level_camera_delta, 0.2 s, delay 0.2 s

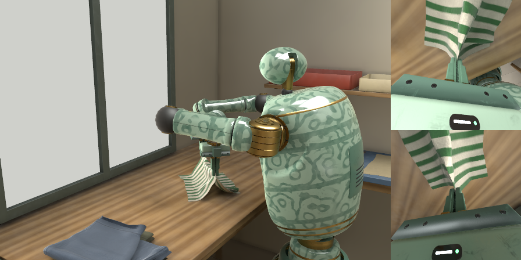R 31 575 1818, -1 100 0, -99 -1 -16, 2. L 75 573 1557, 1 100 0, 99 -1 16, 2. Base. Camera 685, 0 25 97, 100 1 0

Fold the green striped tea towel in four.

R532455496500503500498 L525455495500502500498 B500500500
